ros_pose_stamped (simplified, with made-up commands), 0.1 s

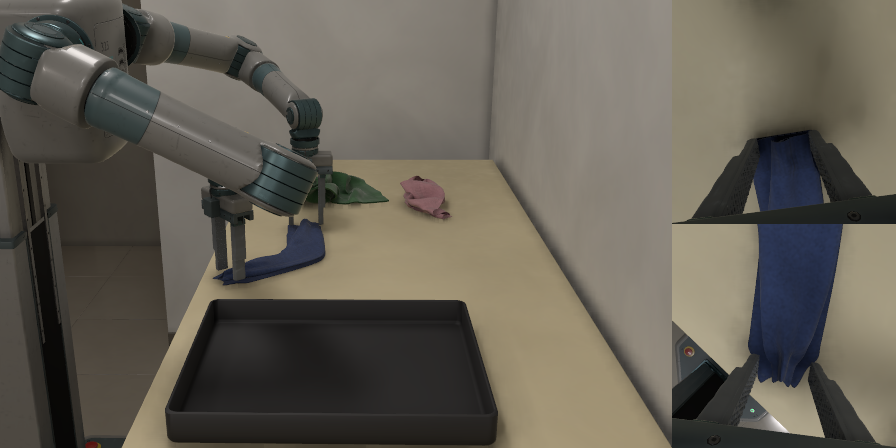R 325 18 26, 0 0 -100, 63 -78 0, 60. L 462 340 25, 0 0 -100, 100 8 0, 60. Base. Camera 587 -1516 653, -3 94 -33, 100 3 -1
right_pose: {position: {x: 0.3249, y: 0.0185, z: 0.0256}, orientation: {x: 0.943, y: 0.333, z: 0.000, w: 0.002}}
right_gripper: {position: 0.0598}
left_pose: {position: {x: 0.4624, y: 0.3401, z: 0.0246}, orientation: {x: -0.679, y: -0.734, z: 0.001, w: 0.002}}
left_gripper: {position: 0.0603}
base: {forward: 0.0000, left: 0.0000, turn_left: 0.000}

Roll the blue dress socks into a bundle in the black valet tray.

right_pose: {position: {x: 0.3246, y: 0.0186, z: 0.0284}, orientation: {x: 0.943, y: 0.333, z: 0.000, w: 0.001}}
left_pose: {position: {x: 0.4619, y: 0.3403, z: 0.0275}, orientation: {x: -0.679, y: -0.734, z: 0.001, w: 0.002}}
base: {forward: 0.0000, left: -0.0001, turn_left: 0.000}
